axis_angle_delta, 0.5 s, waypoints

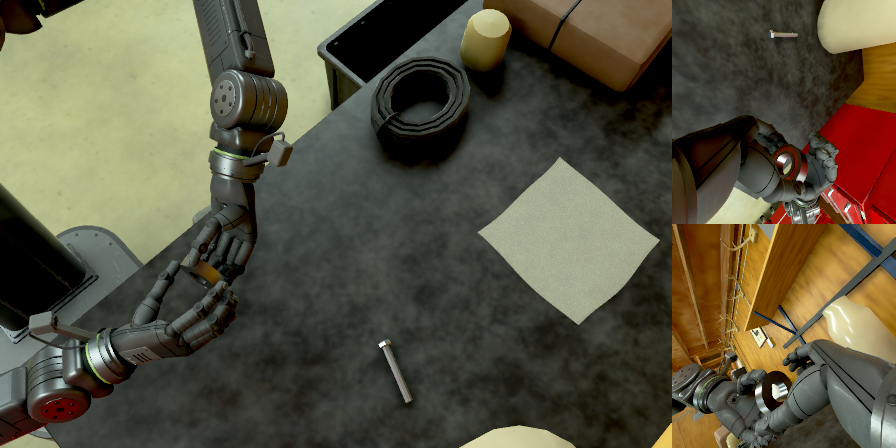R 460 227 207, -26 97 0, 87 23 43, 73, tips 13 -4 105, 18 82 105, 3 82 105, -10 83 102, -24 83 88. L 457 243 205, 26 -97 0, -33 -9 94, 44, tips 12 -11 104, 17 -67 105, 3 -69 105, -11 -62 102, -23 -62 92. Camera 748 170 919, -29 28 -91, 70 72 0

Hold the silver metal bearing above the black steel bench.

right position: -0.3 0.4 0.0; rotation: -0.50 0.21 -0.84 0.2; gripper: 7.3; index: 0.0 0.0 0.0; ring: 0.0 0.1 0.0; little: 0.0 0.0 0.0
left position: 0.0 -0.1 0.0; rotation: -0.84 -0.50 -0.23 0.1; gripper: 3.0; thumb: 0.3 -3.3 -0.9; index: -0.1 2.0 -0.4; middle: 0.1 1.3 -0.3; ring: 0.1 0.4 -0.1; little: 0.0 0.0 0.0
